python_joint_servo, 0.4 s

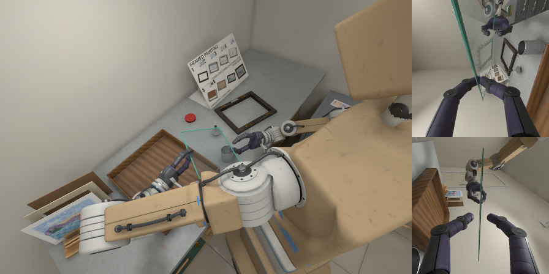R joints 37 -1 -74 44 -19 61 26, 327 146 195, -8 95 29, 6 -29 96, 24, tips 0 -21 146, 0 20 147. L joints 64 77 -140 95 65 44 75, 331 328 246, 53 -85 0, 0 0 -100, 0, tips 0 5 145, 0 -6 146. Torso joints 556. Base. Camera -98 384 872, 60 -17 -78, -36 -93 -7
right.servo_j([0.649, -0.022, -1.293, 0.761, -0.325, 1.057, 0.457])
right.gripper.move(0.024)
right.move_thumb(0.000, -0.021, 0.146)
right.move_index(0.000, 0.020, 0.147)
left.servo_j([1.123, 1.344, -2.438, 1.658, 1.134, 0.765, 1.314])
left.gripper.move(0.000)
left.move_thumb(0.000, 0.005, 0.145)
left.move_index(0.000, -0.006, 0.146)
torso.move(0.556)
base.move(0.000, 0.000, 0.000)

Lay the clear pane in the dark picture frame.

right.servo_j([0.660, -0.073, -1.294, 0.718, -0.316, 1.043, 0.463])
right.move_index(0.000, 0.021, 0.146)
left.servo_j([1.122, 1.343, -2.437, 1.658, 1.137, 0.765, 1.317])
left.move_thumb(0.000, -0.021, 0.128)
left.move_index(0.000, 0.035, 0.114)
